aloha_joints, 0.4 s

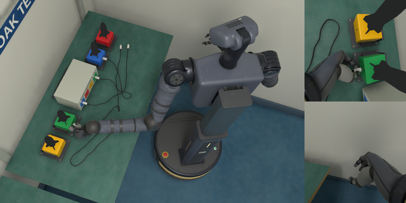R joints 7 30 -41 132 -5 -74 97, 451 -80 143, 32 56 -76, 87 -50 -1, 23, tips 15 21 125, 15 73 125, 6 44 74, -10 40 66, -21 40 59. L joints -23 15 95 86 37 -75 92, 17 744 46, 77 35 -54, 63 -29 72, 0, tips 15 -36 123, 16 -56 124, 6 -45 62, -10 -43 56, -22 -42 51. Torso joints 762. Base. Camera -563 477 1635, 39 -10 -91, -14 -99 5
[-0.410, 0.254, 1.651, 1.504, 0.639, -1.302, 1.602, 0.00, 0.015, -0.036, 0.123, 0.016, -0.056, 0.124, 0.006, -0.045, 0.062, -0.010, -0.043, 0.056, -0.022, -0.042, 0.051, 0.122, 0.529, -0.711, 2.303, -0.090, -1.298, 1.690, 0.24, 0.015, 0.021, 0.125, 0.015, 0.073, 0.125, 0.006, 0.044, 0.074, -0.010, 0.040, 0.066, -0.021, 0.040, 0.059, 0.762, 0.000, 0.000, 0.000]

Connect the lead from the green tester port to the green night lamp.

[-0.396, 0.224, 1.555, 1.601, 0.427, -1.236, 1.659, 0.00, 0.021, -0.063, 0.111, 0.022, -0.028, 0.110, 0.006, -0.045, 0.062, -0.011, -0.043, 0.055, -0.022, -0.042, 0.050, 0.126, 0.525, -0.713, 2.299, -0.090, -1.301, 1.688, 0.24, 0.015, 0.021, 0.125, 0.015, 0.073, 0.125, 0.006, 0.044, 0.074, -0.010, 0.040, 0.066, -0.021, 0.040, 0.060, 0.762, 0.000, 0.000, 0.001]
